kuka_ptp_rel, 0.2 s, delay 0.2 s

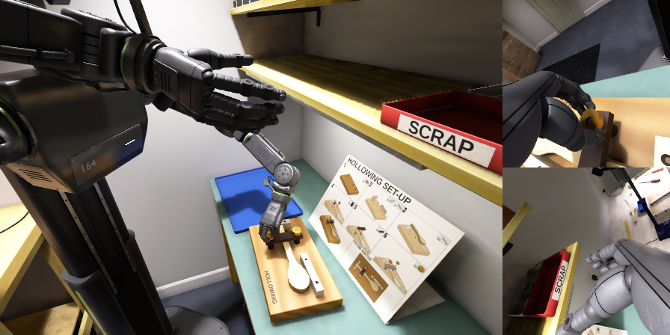R joints 143 40 -120 134 -134 69 22, 516 -80 645, 74 65 -16, 59 -75 -30, 81, tips 13 -10 103, 18 89 104, 3 90 105, -11 90 102, -24 88 86. L joints 36 47 -65 81 98 -63 -92, 415 208 101, 1 0 -100, 29 96 0, 25, tips 15 -21 105, 20 -57 105, 6 -59 105, -8 -35 47, -18 -35 43. Torso joints 921. Base. Camera 619 -371 703, -34 80 -49, 93 35 -8

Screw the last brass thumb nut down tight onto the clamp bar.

R: PTP_REL {A1 -0.11, A2 0.02, A3 -0.07, A4 -0.13, A5 -0.10, A6 -0.12, A7 -0.05}
L: PTP_REL {A1 -9.63, A2 0.30, A3 7.22, A4 7.31, A5 -29.84, A6 6.10, A7 41.29}
L: GRIP(29.9)
L: SET_index({index_x 0.2, index_y -1.8, index_z 0.1})
L: SET_middle({middle_x 0.0, middle_y 1.1, middle_z 0.0})
